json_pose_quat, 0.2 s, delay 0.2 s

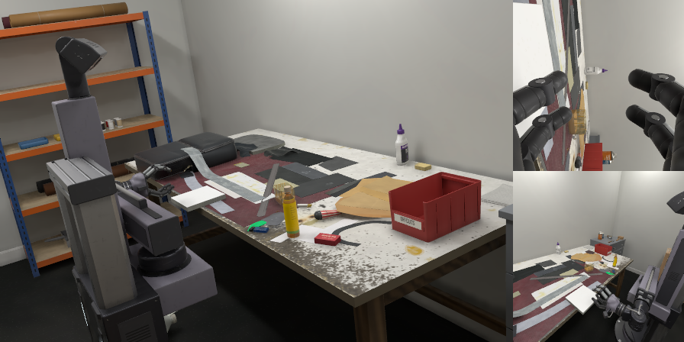R 272 500 126, 100 -2 -1, 1 0 100, 52, tips 19 -34 147, 18 34 147, -18 34 147, -18 -34 147. Camera -327 -1371 667, 45 85 -28, 85 -50 -14
{"arm": {"position": [0.272, 0.500, 0.126], "rotation": [0.501, 0.508, 0.499, 0.492], "gripper": 0.052, "thumb": [0.019, -0.034, 0.147], "index": [0.018, 0.034, 0.147], "middle": [-0.018, 0.034, 0.147], "ring": [-0.018, -0.034, 0.147]}}

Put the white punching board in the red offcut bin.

{"arm": {"position": [0.272, 0.500, 0.079]}}
